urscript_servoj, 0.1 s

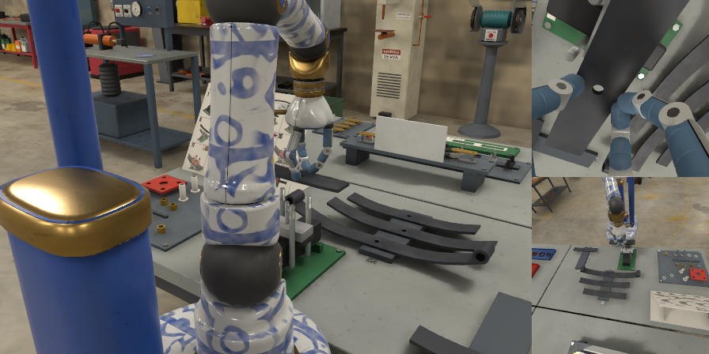R joints -33 3 -14 108 0 69 19, 411 121 1089, 1 -1 -100, 100 1 1, 20, tips 0 -43 145, 5 3 145, -4 3 146. Torso joints 529. Base. Camera -364 -373 1441, 73 57 -38, 61 -79 -2
servoj([-0.5730, 0.0598, -0.2414, 1.8809, 0.0006, 1.1986, 0.3267])
rq_move(220)
set_thumb([0.000, -0.043, 0.145])
set_index([0.005, 0.003, 0.145])
set_middle([-0.004, 0.003, 0.146])
set_torso([0.529])
set_base([0.000, 0.000, 0.0000])

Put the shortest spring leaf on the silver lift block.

servoj([-0.6050, 0.0752, -0.2071, 1.9206, 0.0132, 1.1524, 0.3830])
rq_move(176)
set_thumb([0.000, 0.000, 0.126])
set_index([-0.037, -0.022, 0.088])
set_middle([0.040, -0.023, 0.085])
set_base([0.000, 0.000, 0.0002])
